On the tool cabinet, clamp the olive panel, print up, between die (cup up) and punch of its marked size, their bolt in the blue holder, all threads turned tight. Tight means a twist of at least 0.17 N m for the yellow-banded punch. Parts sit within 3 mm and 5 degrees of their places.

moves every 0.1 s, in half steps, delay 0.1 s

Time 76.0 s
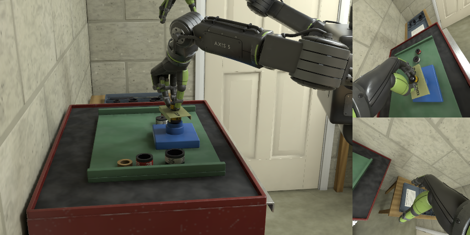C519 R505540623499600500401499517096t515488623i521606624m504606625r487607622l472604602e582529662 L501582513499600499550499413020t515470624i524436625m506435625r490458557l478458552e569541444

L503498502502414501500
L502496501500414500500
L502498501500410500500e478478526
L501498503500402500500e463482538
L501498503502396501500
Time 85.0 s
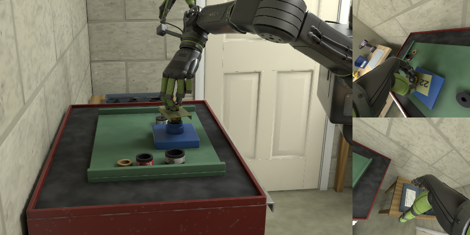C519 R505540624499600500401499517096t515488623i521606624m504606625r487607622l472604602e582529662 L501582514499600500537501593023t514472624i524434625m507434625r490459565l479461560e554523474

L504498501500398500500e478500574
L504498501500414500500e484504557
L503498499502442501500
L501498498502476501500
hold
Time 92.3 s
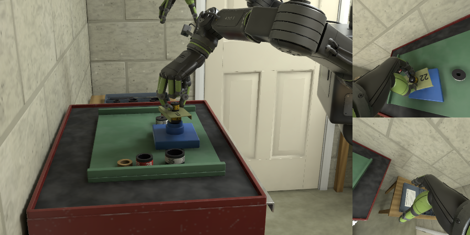C519 R505540623499600500401499517096t515488623i521606624m504606625r487607622l472604602e582529662 L501582514499600500580501560023t515472624i524434625m506434625r490460566l478461560e561528459

L504498501500388500500e460480596
L504500501501390498500e467484593
L503498499501390498500e473490588
L504498501500398500500e478500574
L504498501500412500500e483504558
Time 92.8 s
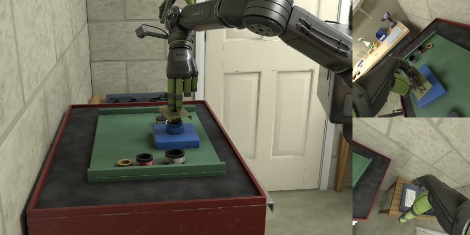C519 R505540624499600500401499517096t515488623i521606624m504606625r487607622l472604602e582529662 L501583514499600499488501599023t515472624i524434625m506434625r490460566l478461560e551522483

L502496501502438501500
L501498498502472501500
L502500497500494500500
L504498498
hold
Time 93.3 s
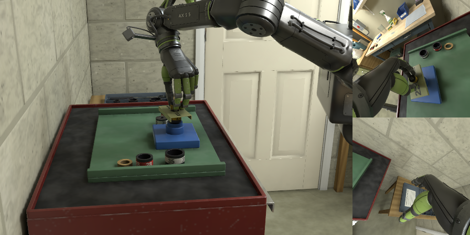C519 R505540624499600500401499517096t515488623i521606624m504606625r487607622l472604602e582529662 L501583514499600499452500588023t515472624i524434625m506434625r490460566l478461560e549523491

Lt500496500i500503500m500505500
L501500498
L499500497500510500500t500496500
L501500498500530500500t500497500i500503500
L502498497500558500500i499500500m500502499
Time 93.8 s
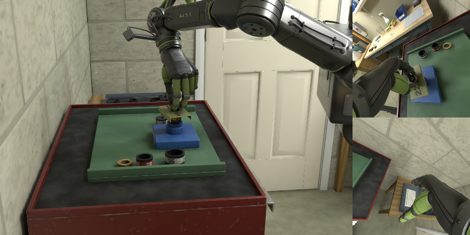C519 R505540624499600500401499517096t515488623i521606624m504606625r487607622l472604602e582529662 L501583514499600499458501591017t515469624i524437625m506439625r490460566l478461560e549523491

L502498497500586500500t501490497i499504499m500505498r500500498l501500498e524474463
L501498498500602500500t502482494i499507498m500509496r500500497
L501498498499608502500t502480493i499509497l501500497
L501496498499608502500t501481493i499511496m500509496r500500497l501500497e536494423
L502498501498608499500r500500497
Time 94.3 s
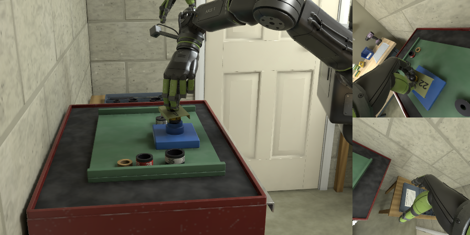C519 R505540624499600500401499517096t515488623i521606624m504606625r487607622l472604602e582529662 L501583513499600500552501586013t516467624i524437625m506441625r490460563l479461557e558517474

L502498501498610499500i498511497l501500498e535538403
L503496499498610499500r500500497l500500498
L501496498500600500500
L501496498500580500500t501483494m500508497r500499497l500500498
L502496501500566500500
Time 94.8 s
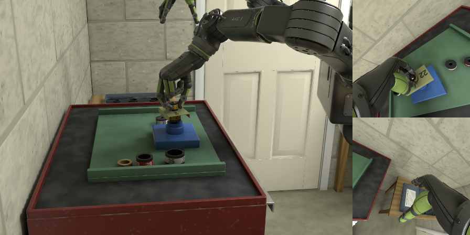C519 R505540623499600500401499517096t515488623i521606624m504606625r487607622l472604602e582529662 L501583514499600499599501515013t516467624i523437625m506441625r490460560l479461554e566527454

L503496502500560500500t500484495i499510497r500499498l500499498e521524468
L503496502500560500500t500485495m499507497r500499498
L502496501500560500500t500486495i499509497m499506497
L503496499500560500500t500487496i499508498m500505498r500499499l500499499
L503496499500562500500t500488496m500505498r500499499
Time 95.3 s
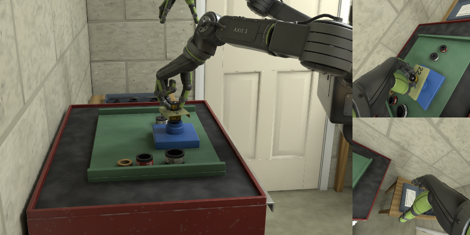C519 R505540623499600500401499517096t515488623i521606624m504606625r487607622l472604602e582529662 L501583514499600500591501459013t515467624i524437625m506441625r490459557l478460552e572535444

L502496501500562500500l500499499
L503496502499560502500t500489496i498507497m500505498r499499499e491512503
L504496501499560502500t500489497
L504496501498562499500t499490497i498506498m500504499
L503496502498562499500t500487496i499508498m500505498
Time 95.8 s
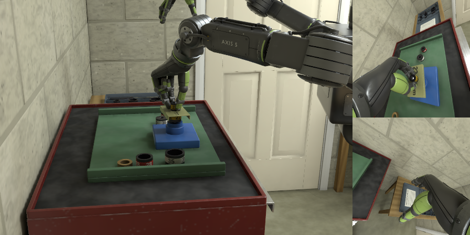C519 R505540623499600500401499517096t515488623i521606624m504606625r487607622l472604602e582529662 L501583513499600499555500416014t515468624i524437625m506441625r490457556l478459551e571540443

L503496502500562500500t500485495i499509498m500506498
L503496502500562500500e469502530
L503496502499562502500t499486495i499508497m500505497
L504496501499560502500t499488496m500504498
L504496501500560500500t498489497
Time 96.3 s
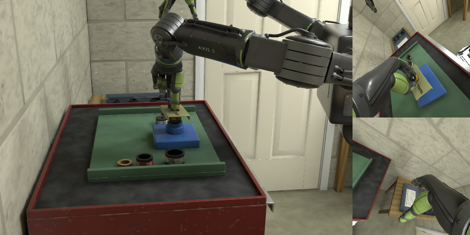C519 R505540623499600500401499517096t515488623i521606624m504606625r487607622l472604602e582529662 L501583513499600499500499400013t516467624i524437625m506441625r489457556l478459551e562542450

L504496501500554500500t498489497
L504496501500538500500t498487496m500505498
L506496502500524500500i498509497m500504498
L504496501497520501500t501487496i498510497m500503499e483490525
L504496501497520501500m500502499
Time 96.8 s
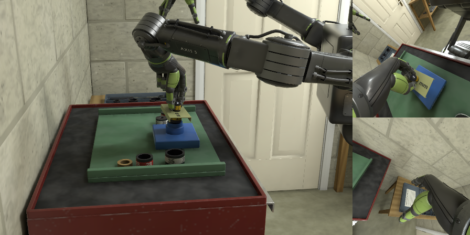C519 R505540623499600500401499517096t515488623i521606624m504606625r487607622l472604602e582529662 L501583513499600500463500407011t514466624i524436625m506444624r489457556l478459551e555544458

L503496502500520500500
L504498501500520500500t500489497m500501500
L504498501500520500500i499509498m500500501
L504498501500520500500t499490497m500499501
L503498499497520501500t500492498i499508499m500502499
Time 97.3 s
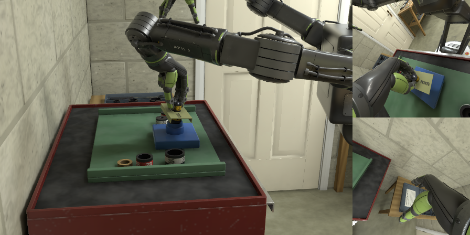C519 R505540623499600500401499517096t515488623i521606624m504606625r487607622l472604602e582529662 L501583514499600500446500416010t514465624i524436625m506444625r489457556l478459551e552543463

L503498499497520501500t501495499i499506499m500502499
L503498499500520500500t501498499i500505498m500500499
L504500498500530500500t501499500i500505499m500498501r500500501l501500501e486492532
L504500498498550499500t501500500i500504499r500501503l501501503
L503498499498552499500r500501504
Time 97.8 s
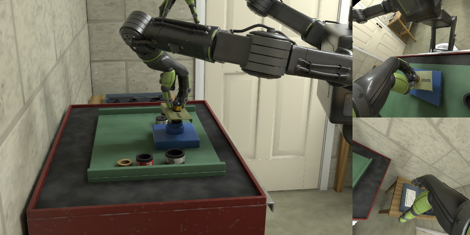C519 R505540624499600500401499517096t515488623i521606624m504606625r487607622l472604602e582529662 L501583514499600500427499432011t514466624i524435626m506444624r490458556l478459551e549542469

L503500499500528500500l501501503
Lt501499500i499503499m500499500r500500503
Lr500501502l500501502
Lt501499500r500501502l500501502
L503498499t501499500i500501500r500500501l500500501
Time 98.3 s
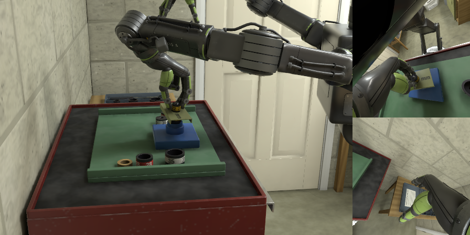C519 R505540623499600500401499517096t515488623i521606624m504606625r487607622l472604602e582529662 L501583513499600499415499447013t514468624i523436626m506443625r490459561l478461556e546542476

L503498502t500499500i501500500m500501500r500499499l500499499
Lt500502500i500498500m500498500
L503496502t500504500i500496500m500496500
Lt501508500i500493500m500489500r500501501l501500501
Lt501506500i500497500r500500502
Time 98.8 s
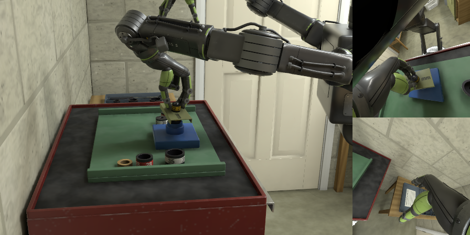C519 R505540623499600500401499517096t515488623i521606624m504606625r487607622l472604602e582529662 L501583514499600499416499446018t514470625i524434626m506440625r490458560l478460555e546542476

Lt501503500r500500502l500500502
Lr500500502
Lr500500502l500500502
Lr500500502
Lr500500502
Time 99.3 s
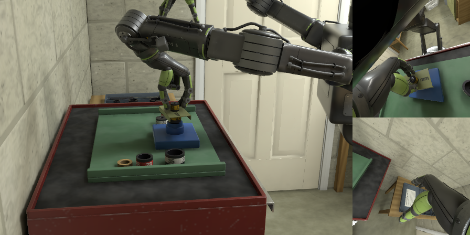C519 R505540623499600500401499517096t515488623i521606624m504606625r487607622l472604602e582529662 L501583514499600499416499446028t514475625i524431626m506432625r490459564l478460557e546542476

Lt501498500i500503500m500502501r500501502l501501502
L501498498t501495499i500503499m500501500
L501496498500498500500t500498500i500502500m500502501
L501496498500482500500m500501500
L503496499500460500500
L503498499500436500500e530496443
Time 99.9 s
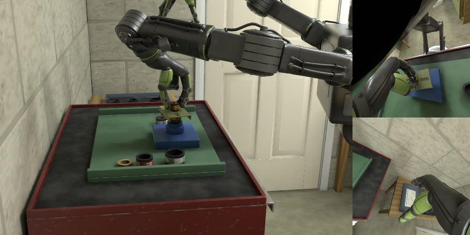C519 R505540624499600500401499517096t515488623i521606624m504606625r487607622l472604602e582529662 L501582514499600499421499438023t515472624i524434626m506434626r490460566l479461560e546542475

L504498498502414501500
L504496498502402501500
L503496499502400501500e559492422
L502496501500400500500
L502498501500400500500
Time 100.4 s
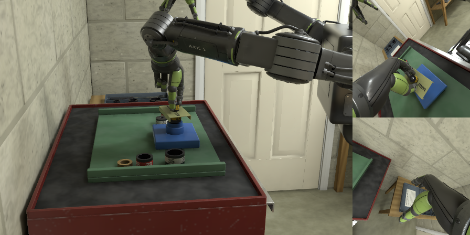C519 R505540623499600500401499517096t515488623i521606624m504606625r487607622l472604602e582529662 L501582513499600499493499400023t515473625i524434626m506434625r490460566l479461560e558541455

L503498502502404501500
L503498502502410501500e543476471
L502498501502414501500
L502496501500416500500e524462497
L503498502500416500500
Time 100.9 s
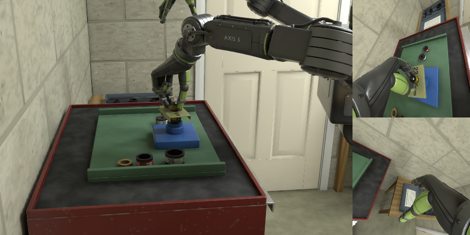C519 R505540623499600500401499517096t515488623i521606624m504606625r487607622l472604602e582529662 L501582513499600499571500430023t515472625i524434626m506434625r490460566l479461560e572536444

L503498502500416500500e494482513
L502498501500416500500e476502518
L501498503502410501500
L501498503502404501500
L502496501499400502500
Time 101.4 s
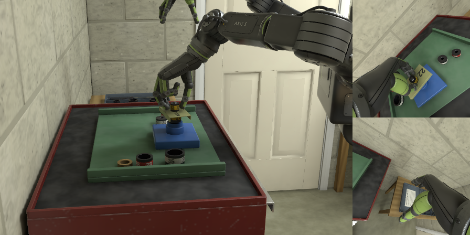C519 R505540623499600500401499517096t515488623i521606624m504606625r487607622l472604602e582529662 L501582514500600500600500503023t515473625i524434626m506434625r490460566l479461560e570531448

L502498501500400500500e455456583
L502498501500408500500
L503498502500420500500
L503498502500448500500
L503498499500478500500
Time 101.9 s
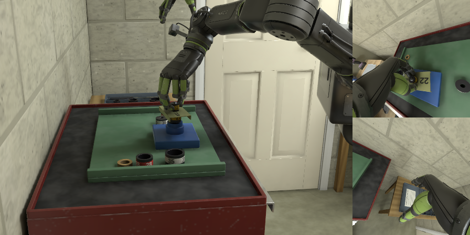C519 R505540624499600500401499517096t515488623i521606624m504606625r487607622l472604602e582529662 L501582514499600500564501577024t515473625i524434626m506434625r490460566l479461560e558521469

hold
hold
hold
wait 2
L501500498
hold
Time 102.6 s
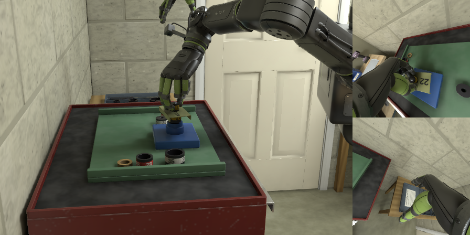C519 R505540624499600500401499517096t515488623i521606624m504606625r487607622l472604602e582529662 L501582514499600500562501578024t515473625i524434626m506434625r490460566l479461560e558522469

hold
hold
Lt500494500i500506500m500505500
L503498502500504500500
L504498501500522500500t500498499i500502499m500501499
L503498499500542500500t501493497i499502498m500502498r500500499l500500499e516504468
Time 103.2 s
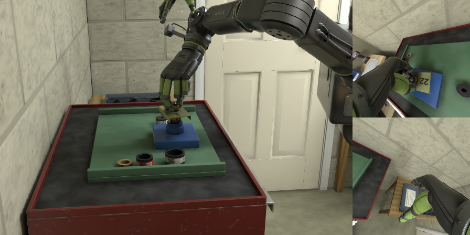C519 R505540624499600500401499517096t515488623i521606624m504606625r487607622l472604602e582529662 L501583514499600500563501577017t515470625i524438626m506437626r490460566l479461560e558522469

L501498498500554500500t501487495i499505497m500504497r500500497l500500497
L501496498500560500500t502483494i499507497m500507497l501500497
L503496499499562502500t501483494i499508498m500508497r500500497
L501496498499560502500t499483494r500500497l501499498e528522454
L501496498500560500500t497487496i499506499m500506498l501500498
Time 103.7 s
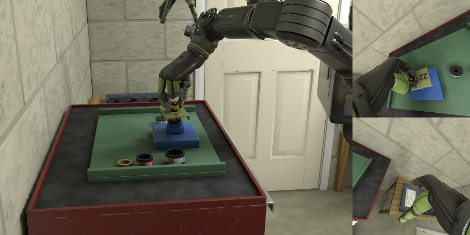C519 R505540623499600500401499517096t515488623i521606624m504606625r487607622l472604602e582529662 L501583514499600499593501538013t518467623i524439624m506438624r490460563l479461557e564526457

L502496501500560500500t496484495i499508498m500506498r500500497l500500498
L502496501500562500500i499509497r500500497l500500498
L502498501500558500500l500500498e520524470
L502498501500544500500t494484494r500499497l500499498
L503498502500500500500
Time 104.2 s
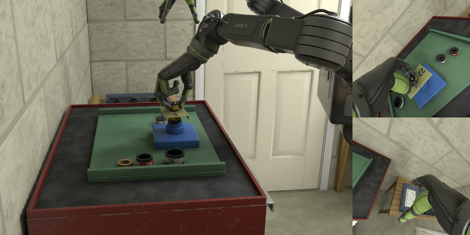C519 R505540623499600500401499517096t515488623i521606624m504606625r487607622l472604602e582529662 L501583513499600499599500483012t520467623i524438625m506440624r490460559l479460553e570533447

hold
Lt493484494r500499499l500499499
L502498501
hold
Lt495485495l500499499
L501498503t496493498i499504499m500503499
L502498504t500501500i500499500m500499500l500501500
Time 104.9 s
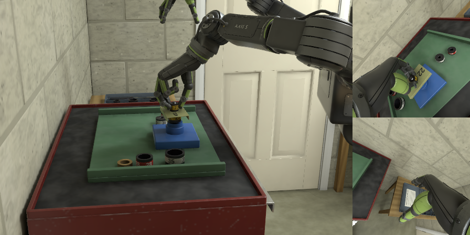C519 R505540623499600500401499517096t515488623i521606624m504606625r487607622l472604602e582529662 L501583514499600499599500483013t519467624i524438625m506439624r490458557l478458551e570533447

L502498504500498500500t500502500i500497500m500497500l500501501
L502498504500494500500t500503500i500496500m500496500
L502498504500490500500i500497500
L502498501500490500500
L503498499500490500500
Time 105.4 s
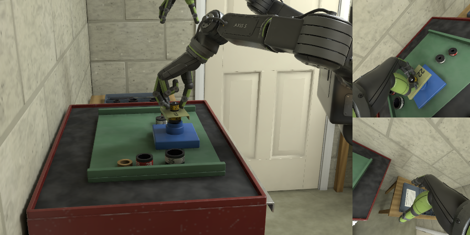C519 R505540623499600500401499517096t515488623i521606624m504606625r487607622l472604602e582529662 L501583514500600500599500488020t519471624i524435625m505436624r490458557l478459552e570532448

L503498499499490502500
L502496501499492502500
Lt500500499
hold
L503498499t500499499
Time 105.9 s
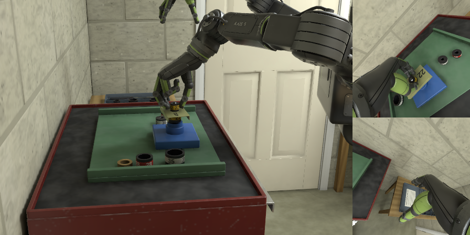C519 R505540623499600500401499517096t515488623i521606624m504606625r487607622l472604602e582529662 L501583514499600499600501495021t519471624i524434625m505435624r490458557l478459552e569531449

Lt497501501m501499501r500501502l501501502
Lt496493501i499504500m501503501r500502510l501502508
L502500501
Lt498502500m500505500
L502498501500502500500i500504501m500501500
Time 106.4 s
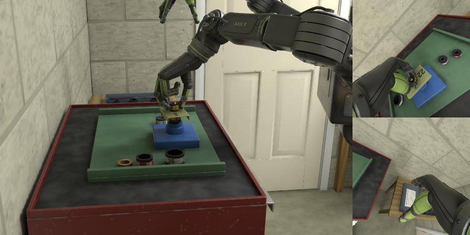C519 R505540623499600500401499517096t515488623i521606624m504606625r487607622l472604602e582529662 L501583514499600499600501495017t515469625i523437625m506437626r490460565l479461559e569531449

L502500501500506500500
L503498499500514500500t501489498i500502499m500504498r500499499
L503498499500518500500t502475493i499507496m499510495r500500497l500500498
L503496499500520500500t504464486i498513494m499516493l501500497
L503496499500520500500t504466484i497515493m499518491r500500497
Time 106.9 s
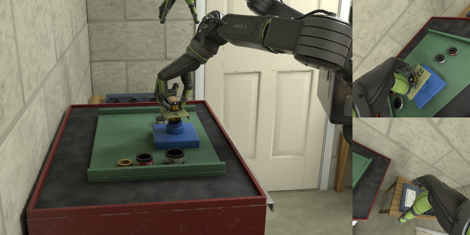C519 R505540623499600500401499517096t515488623i521606624m504606625r487607622l472604602e582529662 L501583514499600499599501484013t516468624i524441624m506438625r490460565l479461559e570533447

L502496501500520500500t503467485r500500497l501499497
L502496501500520500500i497515494m499519490r500500497
L502496501500520500500t500469486r500500497l500500498
L502496501500520500500t499470486i498514494m500517491r500500497l500500498
L503496499502520501500t499473488i498512495m503517492l500500498e505502496
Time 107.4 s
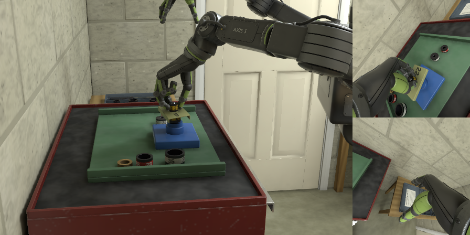C519 R505540623499600500401499517096t515488623i521606624m504606625r487607622l472604602e582529662 L501583514500600499594500466008t518464623i523443624m502439625r491460560l479460555e571535445

L503496499502520501500t498475489i498510496m504516492r500499497l500499498
L503496499500522500500t496476490i499509497l500499498
L502498501500522500500t495477490m501514493
L503498502500520500500t494478491i499508497m500513494r499499499l500499499
L503498502500520500500t492479491i498507497l500499499
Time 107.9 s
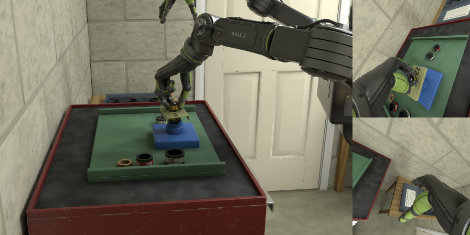C519 R505540623499600500401499517096t515488623i521606624m504606625r487607622l472604602e582529662 L501583514500600499585500447010t520465624i524443624m506438626r490459557l479459552e572537443

L502498501500522500500t492481492i498506498m500512494r499499499
L501498498500518500500t493482493i499502500m499515493r500499499
L501498498500510500500i500501500m499516492r500498499
L501498498500508500500t493481492m499517492
L503498499500508500500t493482492
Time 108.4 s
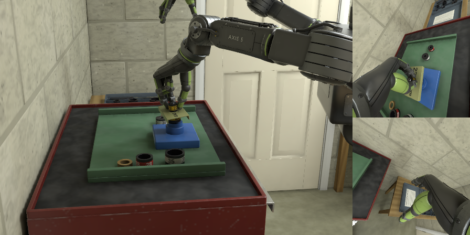C519 R505540623499600500401499517096t515488623i521606624m504606625r487607622l472604602e582529662 L501583514500600500576500435008t518464623i523445623m506437626r490457556l478458551e572539443

L503498499500506500500
L501498498500506500500t492483493i499500500
L501498498500510500500t494484494i499504498
L501498496500516500500
L501498496500520500500
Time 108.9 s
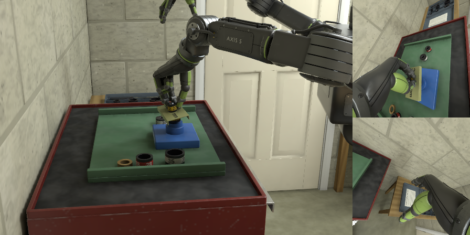C519 R505540624499600500401499517096t515488623i521606624m504606625r487607622l472604602e582529662 L502583514499600500570500428003t516462623i522449622m507438625r490457556l478458551e571540443

L499498497500520500500
L499498497499520502500
L499498494499520502500t495487495i500500501m498514494
L499498494500520500500e494498506
L498498496500520500500t495489496
